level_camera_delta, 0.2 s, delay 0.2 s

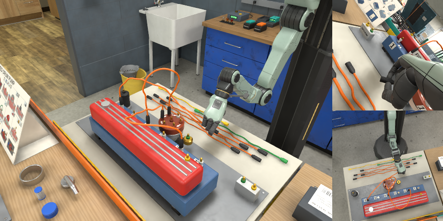R 202 742 850, -14 99 5, -46 -2 -89, 0, tips 21 42 127, 25 70 130, 8 52 78, -14 50 70. Base. Camera 1618, 0 59 81, 100 1 0

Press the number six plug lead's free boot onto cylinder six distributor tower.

R437436507517485550500t505528483i506473481m500501499r500501498 B500500500
